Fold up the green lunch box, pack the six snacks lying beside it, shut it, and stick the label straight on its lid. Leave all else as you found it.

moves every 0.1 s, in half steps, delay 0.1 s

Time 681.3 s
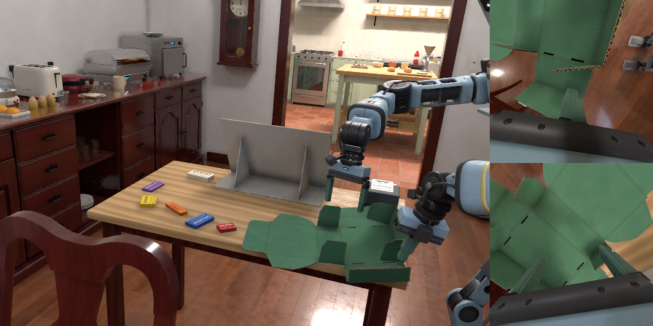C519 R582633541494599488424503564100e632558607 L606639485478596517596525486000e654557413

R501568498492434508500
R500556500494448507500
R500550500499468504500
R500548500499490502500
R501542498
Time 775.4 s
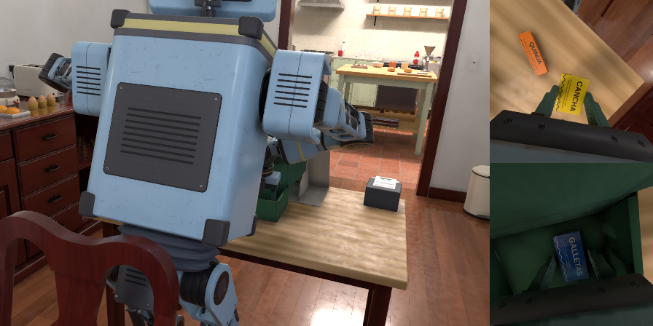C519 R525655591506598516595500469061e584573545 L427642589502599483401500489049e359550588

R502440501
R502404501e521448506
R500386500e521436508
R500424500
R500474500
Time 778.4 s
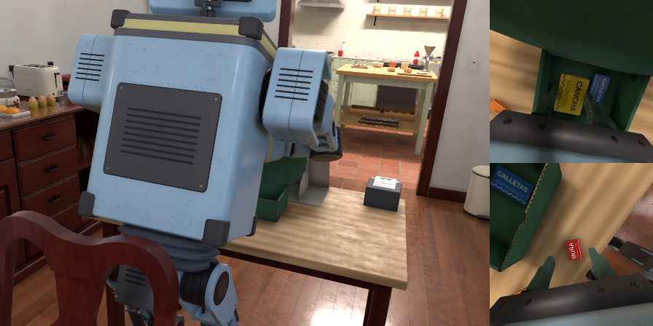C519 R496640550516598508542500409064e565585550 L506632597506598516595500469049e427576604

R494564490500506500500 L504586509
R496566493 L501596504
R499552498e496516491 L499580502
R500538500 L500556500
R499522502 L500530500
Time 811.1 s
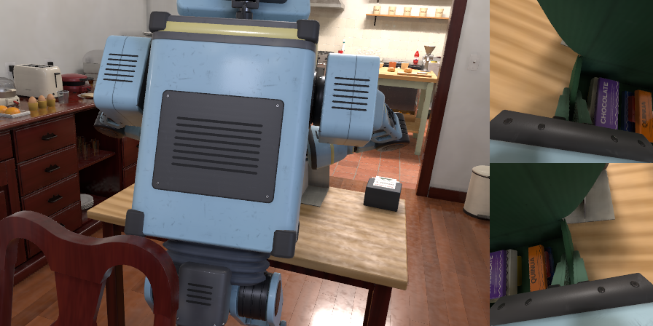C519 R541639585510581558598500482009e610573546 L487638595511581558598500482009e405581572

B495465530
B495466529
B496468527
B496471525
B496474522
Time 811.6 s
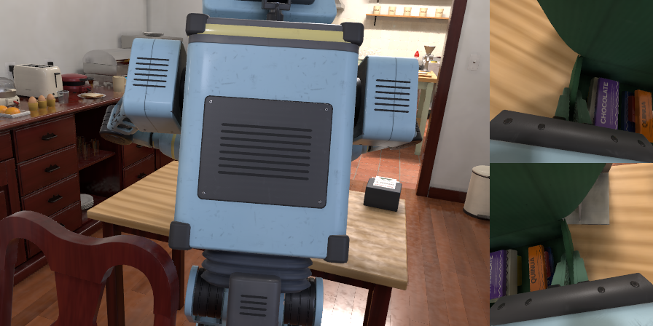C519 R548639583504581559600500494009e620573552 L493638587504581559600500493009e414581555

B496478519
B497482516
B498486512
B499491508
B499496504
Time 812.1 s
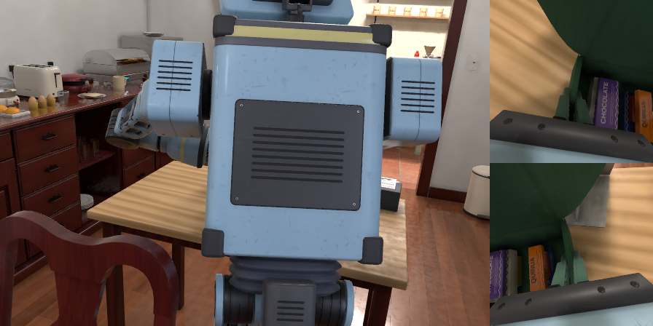C519 R552639583499581559600500501009e627573557 L497638582500581559600500500009e421581545

B496497503
B487494508
B476488516
R504496493 B465482523
B456477529
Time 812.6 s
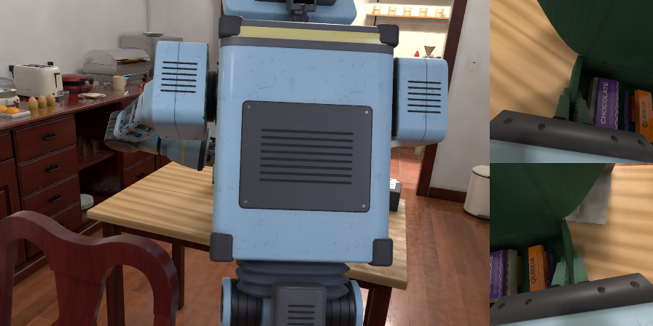C519 R552639579498581558600500504009e628573554 L497639577498581558600500503009e422581536

B450474533
B446472536
B445471537
B447472536
B451474533
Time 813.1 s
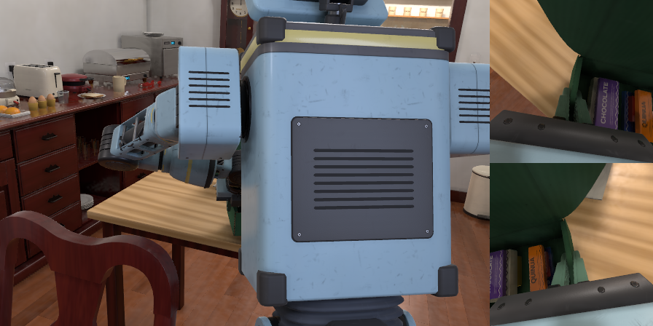C519 R554639553490581558599500517009e632573539 L500638544491581558599500516009e431581495

B457477529
B466482523
B476488517
B487494510
B496497503
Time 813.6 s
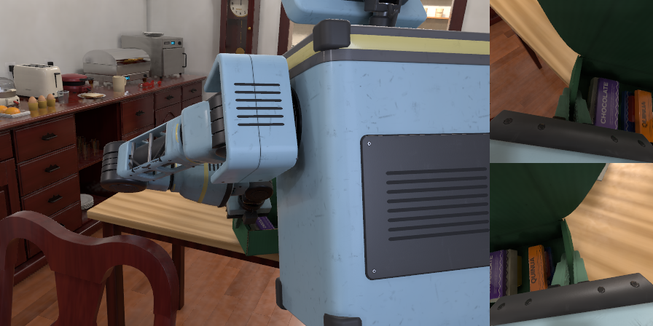C519 R559639533484581557596500527009e637573528 L506638519485581557597500526009e441581463

B499496499
B497492499
B494487500
B491482500
B489477499
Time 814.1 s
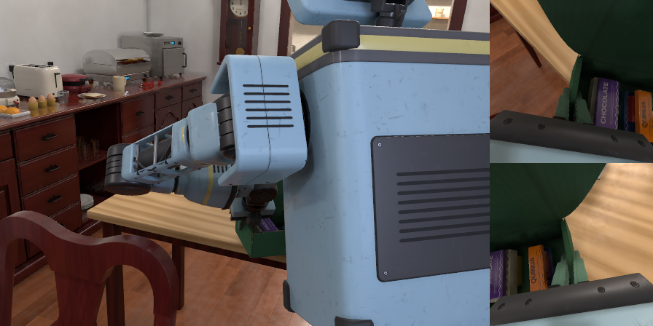C519 R562639533484581556596500527009e641573527 L509638518485581557596500527009e446581462

B488474499
B487471499
B486468499
B485466498
B484465498
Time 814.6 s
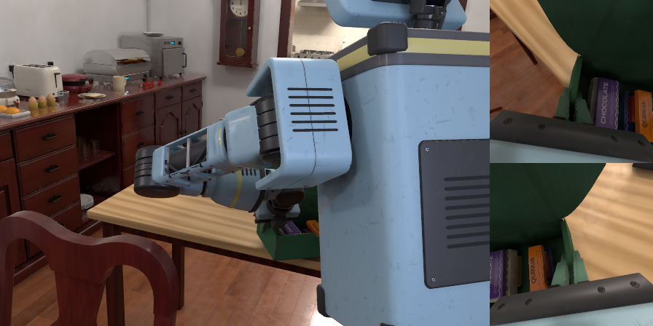C519 R579639530484581556596500527009e658573524 L526638515485581557597500526009e462581460

B484464499
B484463499
B484464499
B485466499
B486467499
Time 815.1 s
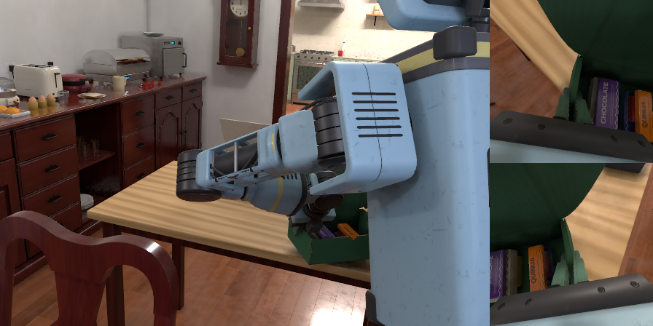C519 R601639527485581557597500526009e680573521 L548638512485581557597500526009e484581457

B486469498
B487472499
B489476499
B491479499
B493483499
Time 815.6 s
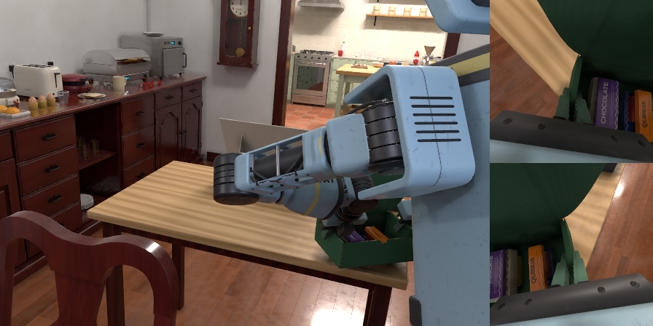C519 R620639524485581557597500526009e698573517 L567638510485581557597500525009e502581455

B495488500
B497493500
B499497500
B500498501
B501497503
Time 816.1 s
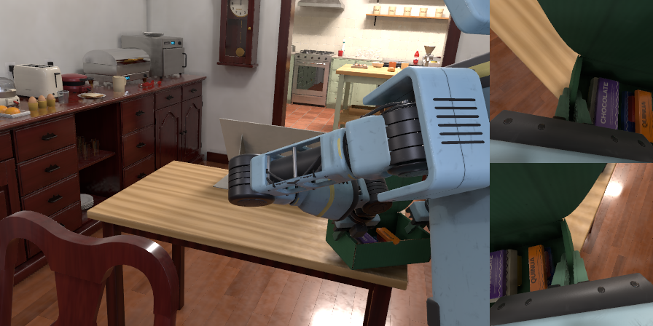C519 R626639523485581557597500526009e705573516 L573638509485581557597500525009e508581454

B501494505
B501491507
B502489510
B503487512
B504485514
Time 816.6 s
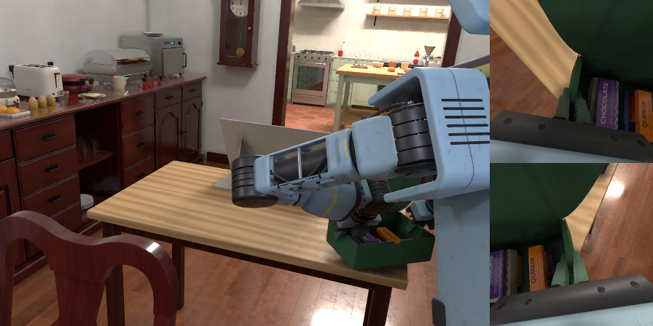C519 R627639524484581556596500528009e706573520 L574638509484581557596500527009e511581453

B505483516
B505481518
B505479520
B506477522
B506475523
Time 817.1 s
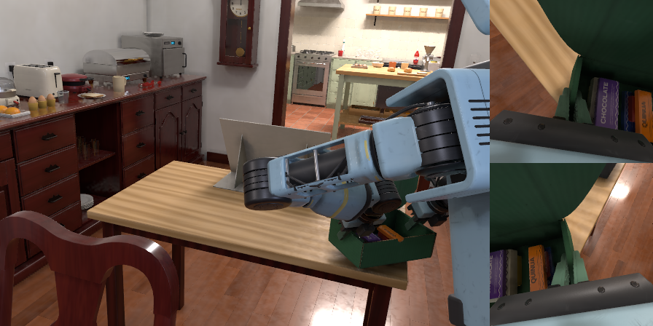C519 R628639529480581555594500534009e707573529 L577638510480581555594500533009e517581450

B507473525
B507471526
B508470528
B508469529
B508467531
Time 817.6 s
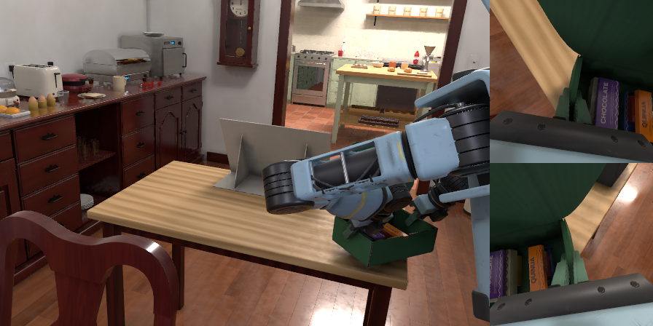C519 R631639536475581553590500543009e709573544 L581638513475581553590500543009e528581447

B509466532
B510465533
B510464533
B509463534
B510462535
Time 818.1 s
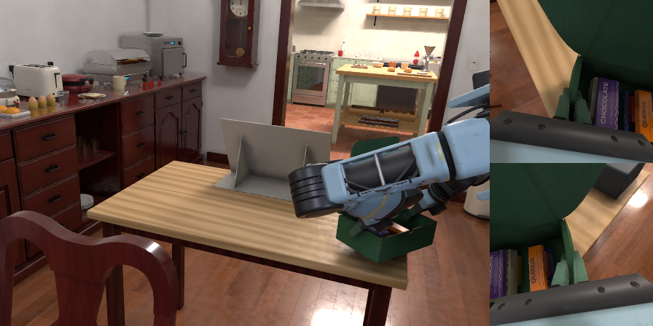C519 R632639546468581549584500554009e709573564 L586638516469581550584500554009e541581444

B510462536
B510462536
B510461537
B511461537
B511461536
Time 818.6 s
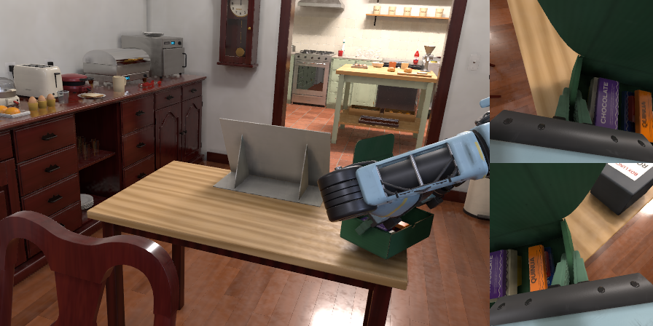C519 R632639556462581544576500565009e706573584 L591638520462581545576500565009e557581443

B510461536
B510461536
B510462536
B510463535
B510463534
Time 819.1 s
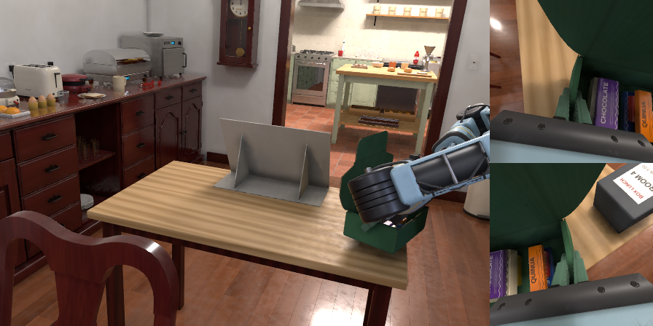C519 R632639567456581539566500575009e700573605 L595638525456581539566500575009e572581444

B510464534
B509465533
B509466532
B508467531
B508469529
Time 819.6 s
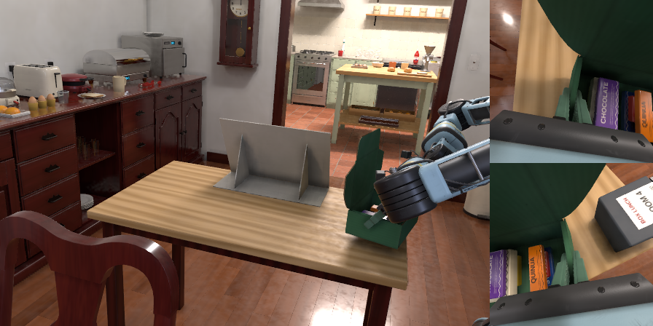C519 R629639576451581533556500583009e693573623 L598638530451581533556500583009e586581447

B508470528
B507471526
B507473525
B506475523
B506477521
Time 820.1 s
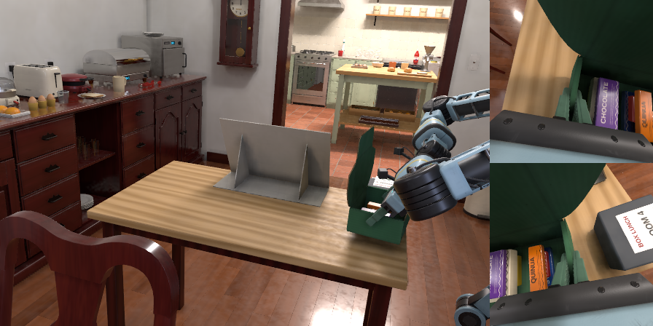C519 R626639584448581527546500589009e684573637 L601638535448581528547500588009e597581450

B505479520
B505481518
B504483516
B504486514
B503488512
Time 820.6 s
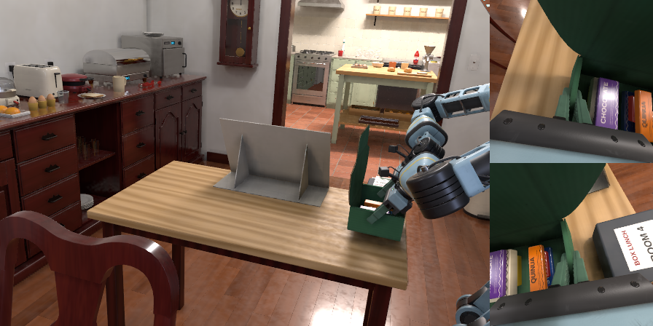C519 R624639589446581523540500592009e678573647 L602638538446581524540500592009e605581454

B502490509
B502492507
B502494505
B501496503
hold
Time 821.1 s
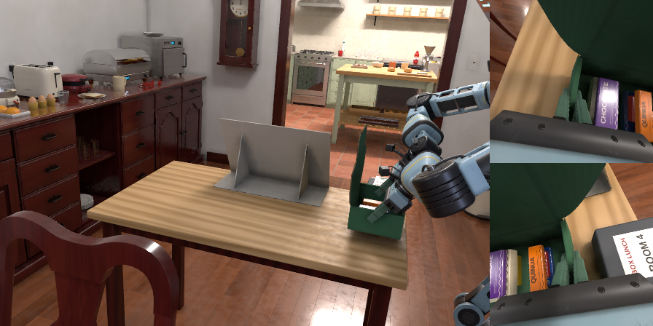C519 R623639591445581521537500593009e675573651 L602638540445581522537500593009e608581455

hold
R496504491500502500500 L494506492500502500500
R493512481500504500500 L486512484500504500500
R489514474500504500500 L482514476500504500500
R487512471500506500500 L480512474500504500500
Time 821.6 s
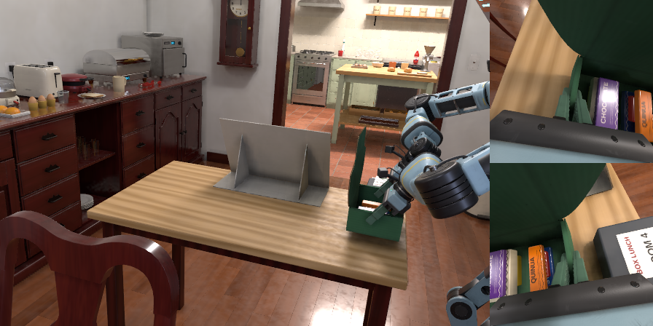C519 R622641589446581522538500593009e673575649 L601640538446581523538500592009e609580453

R491516474 L482516476500506500500
R493520479500504500500 L485520481
R495520488 L491518489
R499516498e496504493 L497516495
R501510502 L500508500499500502500
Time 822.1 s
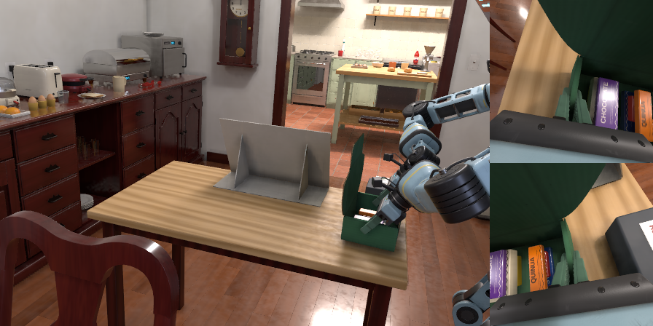C519 R619645583447581524541500591009e670580642 L596645533447581525542499591009e611579446

L500502500
hold
hold
R502502501500502500527 L500500500498500499527
R502498499 L502496499
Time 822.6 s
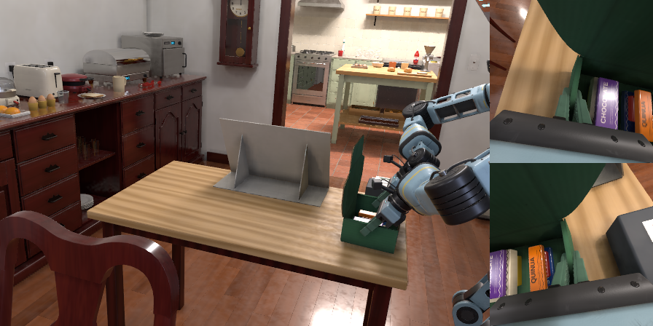C519 R619646583446581524541500591010e669579641 L596646533447581525542499591009e611580446

R512476495 L512476495e495486496
R522454489 L520454489e494478490
R527438487 L526436489e494476486
R524428488496500499500 L526430491502498499500e494474486
R514420494481510503500 L514430494515488485500
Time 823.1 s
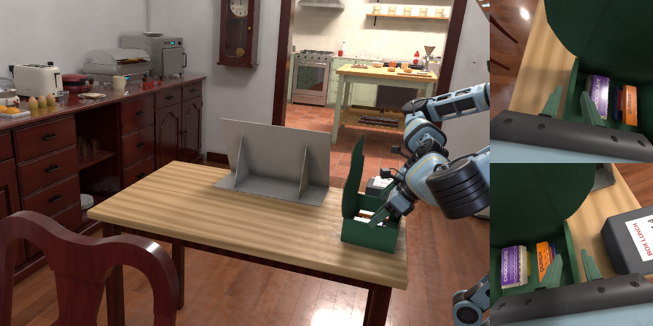C519 R624636581447581524542500591036e668577642 L601635531447581525542500591036e610576444

R504414499461524506500 L504434499529476471500
R500400500443536503500e538476550 L500430500539466459500
R498384501432542499500e543470554 L498418501543458450500
R491376510429544494500e547470553 L498410501543454442500
R482384520430546489500e547472547 L495410503538454438500
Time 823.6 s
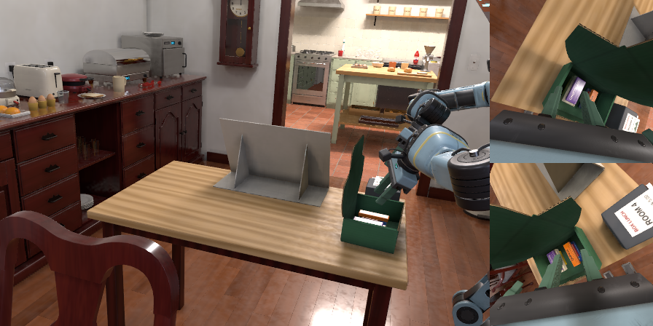C519 R625607581449586498565539565036e676570653 L602614530467586539507461592036e612566433

R455408543432546485500 L484410504532454436500
R429440567431544479500 L470418504529454433500
R416474582431544472500 L448438508522456429500
R412502585434544469500 L429462509518456428500
R422542576438542464500 L418492510512458427500
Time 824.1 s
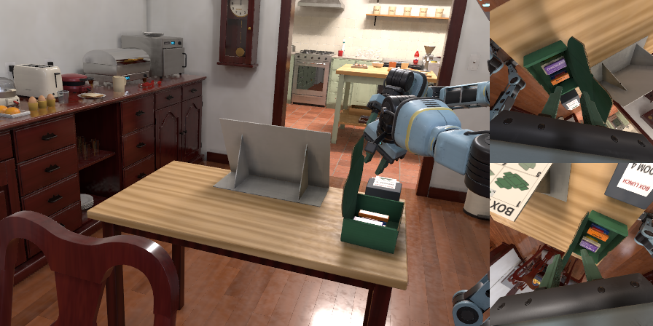C519 R609589597459583462590544499036e689567663 L594593531501583556441456567036e615557426

R439572560441540460500 L421516509508462427500e475518543
R465586534449532461500 L448536506503468437500
R488580511461524468500 L474546503500476450500
R498548499480514482500 L494532500497486472500
L501510498
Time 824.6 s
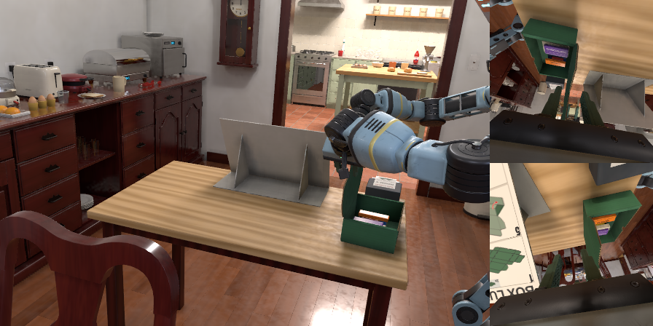C519 R598608607471571436591501459036e689578659 L579600533529571564410499543036e610563435

L501502498500500500500
R502502501500500500500 L500502500500500500500
hold
L500500500
hold
hold
